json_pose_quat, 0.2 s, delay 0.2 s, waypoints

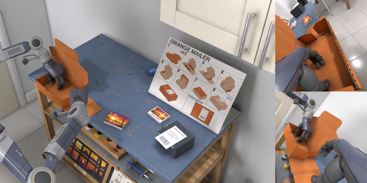R 511 -201 887, 33 39 -86, 55 65 52, 61, tips 15 9 125, 24 85 125, 6 84 125, -10 40 66, -22 39 59. L 590 56 797, 0 1 -100, -9 100 0, 39, tips 16 -19 124, 24 -73 124, 6 -72 124, -10 -41 60, -21 -40 55. Base. Camera -202 -1172 2039, 56 48 -68, 65 -76 0
{"right": {"position": [0.511, -0.201, 0.887], "rotation": [0.093, 0.331, 0.905, 0.252], "gripper": 0.061, "thumb": [0.015, 0.009, 0.125], "index": [0.024, 0.085, 0.125], "middle": [0.006, 0.084, 0.125], "ring": [-0.010, 0.040, 0.066], "little": [-0.022, 0.039, 0.059]}, "left": {"position": [0.590, 0.056, 0.797], "rotation": [0.001, -0.043, 0.999, 0.002], "gripper": 0.039, "thumb": [0.016, -0.019, 0.124], "index": [0.024, -0.073, 0.124], "middle": [0.006, -0.072, 0.124], "ring": [-0.010, -0.041, 0.060], "little": [-0.021, -0.040, 0.055]}, "base": [0.000, 0.000, 0.000]}

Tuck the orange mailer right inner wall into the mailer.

{"right": {"position": [0.488, -0.207, 0.831], "rotation": [0.132, 0.335, 0.867, 0.343], "ring": [-0.010, 0.040, 0.065], "little": [-0.021, 0.039, 0.059]}, "left": {"position": [0.590, 0.058, 0.781], "rotation": [-0.001, -0.044, 0.999, 0.005], "gripper": 0.024, "thumb": [0.015, -0.026, 0.123], "index": [0.023, -0.071, 0.124], "middle": [0.006, -0.071, 0.124], "ring": [-0.010, -0.042, 0.059], "little": [-0.021, -0.040, 0.053]}}
